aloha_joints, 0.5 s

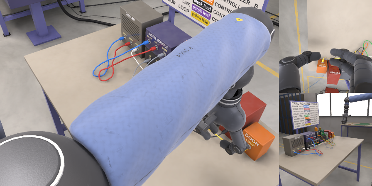R joints 94 91 -100 98 -78 -3 18, 565 -790 255, 11 -2 -99, 19 98 0, 25, tips 0 -25 159, 15 22 160, -15 23 160. Torso joints 865. Base. Camera 93 -925 874, 53 47 -70, 66 -75 0
[1.642, 1.580, -1.754, 1.706, -1.356, -0.054, 0.310, 0.16, 0.000, -0.025, 0.159, 0.015, 0.022, 0.160, -0.015, 0.023, 0.160, 0.865, 0.000, 0.000, 0.000]

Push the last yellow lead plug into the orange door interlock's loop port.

[1.650, 1.597, -1.731, 1.732, -1.402, -0.049, 0.318, 0.16, 0.000, -0.024, 0.159, 0.015, 0.022, 0.160, -0.015, 0.022, 0.160, 0.865, 0.000, 0.000, 0.000]
